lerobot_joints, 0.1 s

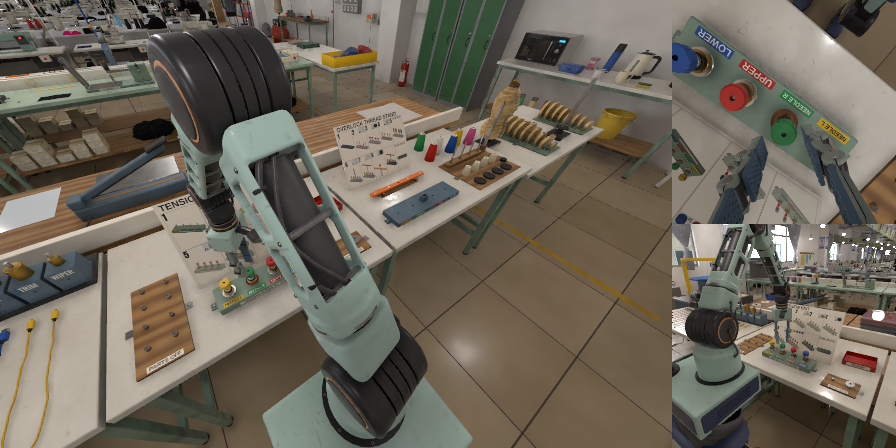R joints -11 31 0 110 -1 39 140, 487 85 126, 1 0 -100, -78 62 -1, 44. Torso joints 388. Base. Camera -13 90 726, 58 -39 -71, -56 -83 0
{"j1.pos": -10.6, "j2.pos": 30.7, "j3.pos": 0.1, "j4.pos": 109.9, "j5.pos": -0.6, "j6.pos": 38.8, "j7.pos": 139.7, "grip.pos": 32, "t1.pos": 387.6, "forward.pos": 0.0, "left.pos": 0.0, "turn_left.pos": 0.0}

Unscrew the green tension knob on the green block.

{"j1.pos": -10.5, "j2.pos": 31.8, "j3.pos": 0.1, "j4.pos": 110.1, "j5.pos": -0.5, "j6.pos": 37.4, "j7.pos": 139.5, "grip.pos": 32, "t1.pos": 387.6, "forward.pos": 0.0, "left.pos": 0.1, "turn_left.pos": 0.0}
